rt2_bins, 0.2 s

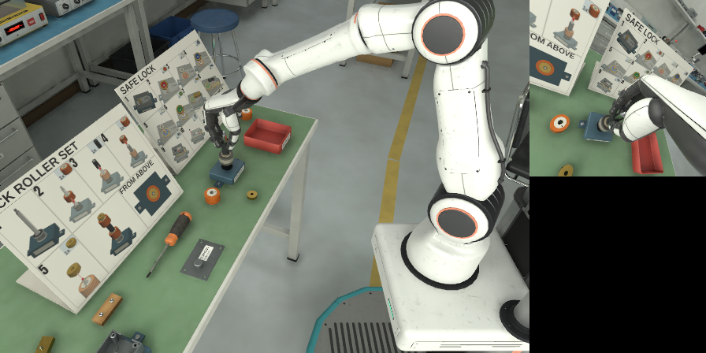R 573 -360 940, 0 0 -100, 76 -65 0, 12, tips 21 49 176, 34 82 178, 9 82 177, -14 57 89, -30 57 80. Camera 463 539 1654, 0 -73 -69, -100 0 0

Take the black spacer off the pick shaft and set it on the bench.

0 127 128 147 128 128 128 255 128 128 128 128 128 128 128 128 128 128 129 126 127 129 127
